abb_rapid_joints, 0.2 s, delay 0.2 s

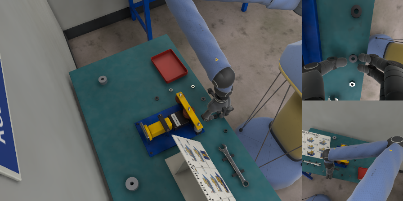R joints 100 29 -123 134 -64 -12 6, 490 -112 12, -1 1 -100, -100 -6 1, 27, tips 0 -25 159, 15 24 161, -15 24 160. Torso joints 751. Base. Camera 909 352 1182, -11 -50 -86, -93 35 -8
MoveAbsJ [99.8,29.3,-122.5,134.1,-63.5,-12.3,5.8], vmax, fine, tool0;
g_MoveTo 27.0;
Set_thumb [0.0,-25.5,158.7];
Set_index [15.2,24.1,160.7];
Set_middle [-15.2,24.0,160.4];
Set_torso [751.1];
Set_base [0.0,0.0,0.0];

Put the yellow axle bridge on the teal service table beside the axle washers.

MoveAbsJ [104.0,30.3,-120.9,135.9,-64.6,-7.9,6.9], vmax, fine, tool0;
g_MoveTo 33.8;
Set_thumb [0.0,-28.6,158.7];
Set_index [15.2,27.7,160.6];
Set_middle [-15.2,27.7,160.6];
Set_torso [752.4];
Set_base [0.1,0.1,0.0];
